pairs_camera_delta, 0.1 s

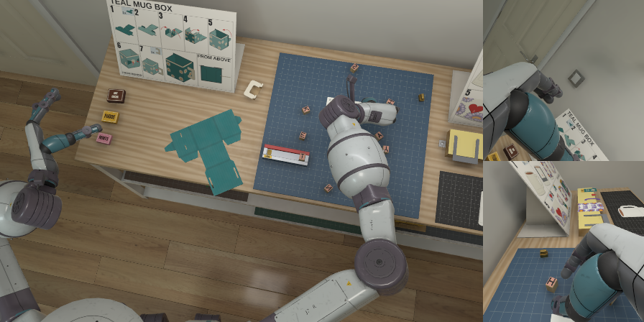R 444 -180 1468, 27 -32 91, 92 35 -16, 18, tips 21 31 153, 23 85 155, 9 54 93. L -412 -119 1128, 61 -66 44, 78 60 -17, 119, tips 21 13 152, 30 -130 154, 6 -130 154. Base. Camera 1483, -8 -26 -96

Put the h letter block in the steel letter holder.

R: position x=+22 y=-13 z=+8 rotation rx=+0.5 ry=+2.8 rz=+8.6 grip=-1 thumb thumb_x=+0 thumb_y=+0 thumb_z=+0 index index_x=+0 index_y=+0 index_z=+0 middle middle_x=+0 middle_y=+0 middle_z=+0 | L: position x=+0 y=+0 z=+0 rotation rx=+0.0 ry=+0.1 rz=+0.1 | base forward=+0 left=+0 turn_left=+0.0
